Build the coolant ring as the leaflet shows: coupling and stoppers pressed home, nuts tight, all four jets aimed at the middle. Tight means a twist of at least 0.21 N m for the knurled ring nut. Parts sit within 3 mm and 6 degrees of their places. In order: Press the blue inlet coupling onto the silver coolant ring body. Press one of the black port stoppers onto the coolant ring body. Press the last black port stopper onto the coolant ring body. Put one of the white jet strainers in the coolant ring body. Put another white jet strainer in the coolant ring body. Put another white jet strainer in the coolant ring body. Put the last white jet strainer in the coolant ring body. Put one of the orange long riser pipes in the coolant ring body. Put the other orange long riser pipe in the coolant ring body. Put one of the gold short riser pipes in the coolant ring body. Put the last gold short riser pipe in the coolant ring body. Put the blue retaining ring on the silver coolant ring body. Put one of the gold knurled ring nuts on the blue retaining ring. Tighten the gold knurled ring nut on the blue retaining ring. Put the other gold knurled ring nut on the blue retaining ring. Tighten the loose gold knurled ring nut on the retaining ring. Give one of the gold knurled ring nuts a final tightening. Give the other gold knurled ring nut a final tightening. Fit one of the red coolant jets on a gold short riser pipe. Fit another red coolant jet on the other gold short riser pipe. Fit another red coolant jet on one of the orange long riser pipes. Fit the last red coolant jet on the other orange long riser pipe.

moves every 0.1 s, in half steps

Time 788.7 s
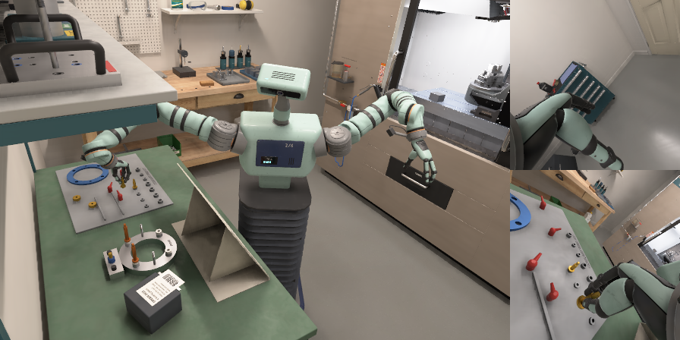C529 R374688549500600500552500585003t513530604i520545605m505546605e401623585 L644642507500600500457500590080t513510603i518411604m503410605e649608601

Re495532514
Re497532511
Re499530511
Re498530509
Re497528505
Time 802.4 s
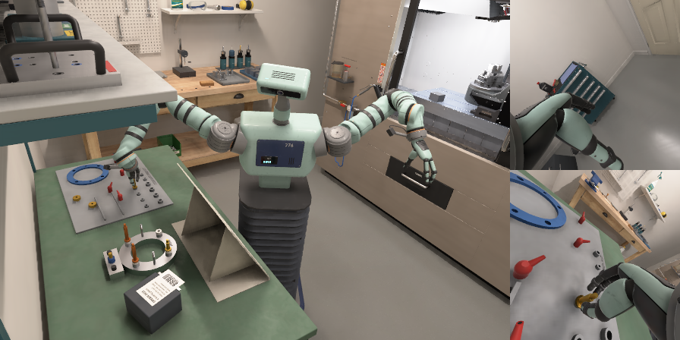C529 R376707576500600500500500600019t513525604i520555605m505557605e408615598 L644642507500600500457500590080t513510603i518411604m503410605e649608601

Rt500497501i500501501m500500501
Ri500501500
hold
Rt500502500i500497500m500498500
Rt500506500i500495500m500495500
Rm500495500
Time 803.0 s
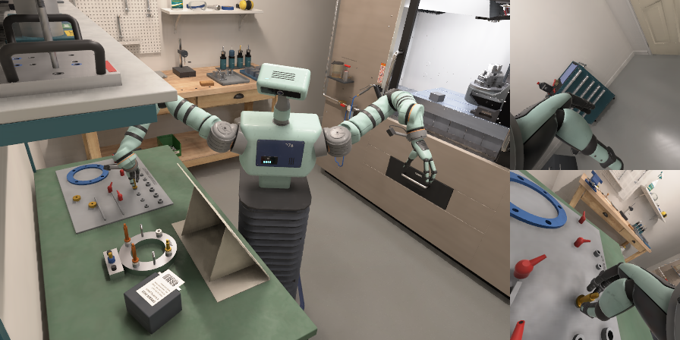C529 R376707576500600500500500600017t513525605i520554606m505555605e408615598 L644642507500600500457500590080t513510603i518411604m503410605e649608601

Rt500505500i500494500m500495500
Rt500505500i500495500m500495500
Rt500505500i500495500m500495500
Rt500500499i500495500m500495500
Rt500500499i500499499
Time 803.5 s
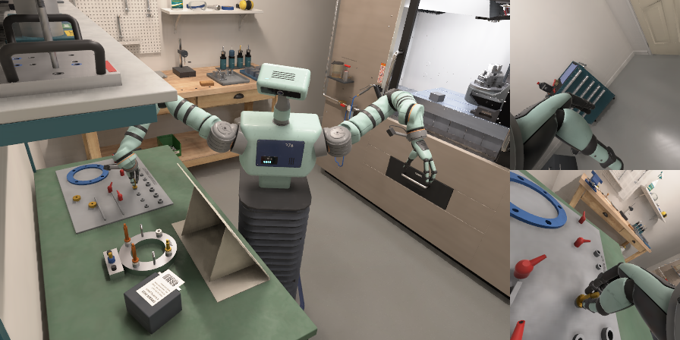C529 R376707576500600500500500600006t513529605i520548606m505548606e408615598 L644642507500600500457500590080t513510603i518411604m503410605e649608601

Rt500508497i499496498m500497498
Rt501516495i499495497m500496497
Rt502518494i498494498m500495497
Rt502513496i499495498m500496498
Ri498494498m499495497
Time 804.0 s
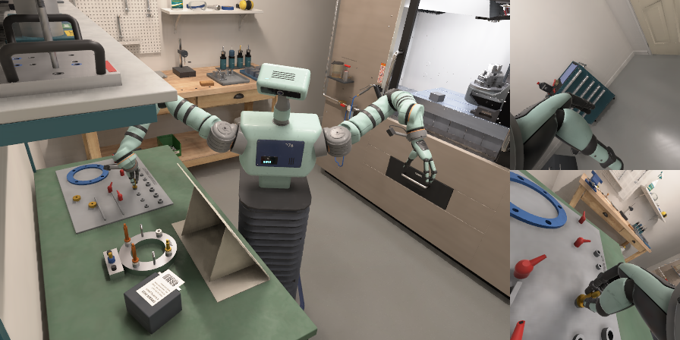C529 R376707576500600500500500600004t513532604i520548605m506548605e408615598 L644642507500600500457500590080t513510603i518411604m503410605e649608601

Rm499494497
hold
hold
R502494501
R502488501
